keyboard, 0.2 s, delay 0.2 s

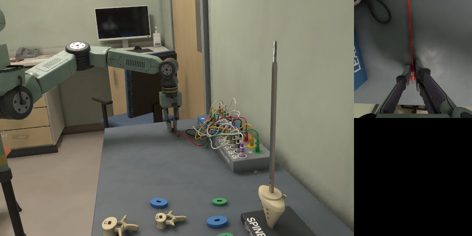R -48 442 1295, -1 100 5, -98 0 -21, 11. Base. Camera 1221, -2 30 95, 100 6 0

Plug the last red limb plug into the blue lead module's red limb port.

> r15 w4 k8 q2 l3 x10
